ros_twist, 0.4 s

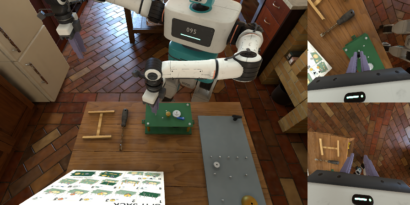R 450 -441 280, 0 0 -100, -88 -48 0, 40. L 491 -6 144, 0 0 -100, -99 -10 0, 12. Base. Camera 844 210 812, -47 -30 -83, -49 87 -3

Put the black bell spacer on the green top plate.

right_twist: {linear: {x: 0.000, y: 0.000, z: 0.000}, angular: {x: 0.00, y: 0.00, z: 0.00}}
right_gripper: {position: 0.040}
left_twist: {linear: {x: 0.000, y: 0.000, z: -0.039}, angular: {x: 0.00, y: 0.00, z: 0.00}}
left_gripper: {position: 0.000}
cmd_vel: {linear: {x: 0.000, y: 0.000}, angular: {z: 0.000}}
